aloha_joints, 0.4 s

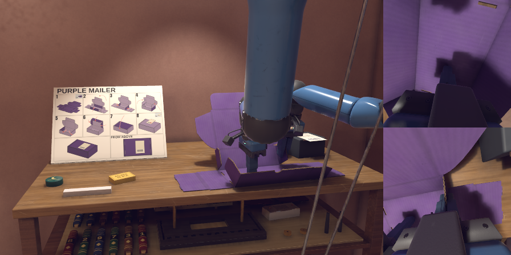R joints -15 8 91 -5 -86 20, 529 -115 55, 26 -2 -97, -8 -100 0, 7. L joints -23 9 85 3 -86 -68, 479 29 16, 11 -10 -99, -99 3 -12, 0. Torso joints 831. Base. Camera -427 531 380, 93 -31 -21, -31 -95 0
[-0.409, 0.152, 1.482, 0.049, -1.493, -1.195, 0.00, -0.262, 0.147, 1.595, -0.089, -1.499, 0.342, 0.08, 0.831, 0.000, 0.000, 0.000]

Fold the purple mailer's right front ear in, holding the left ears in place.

[-0.398, 0.161, 1.428, 0.063, -1.455, -1.206, 0.00, -0.307, 0.029, 1.616, -0.136, -1.307, 0.387, 0.06, 0.829, 0.000, 0.000, 0.000]
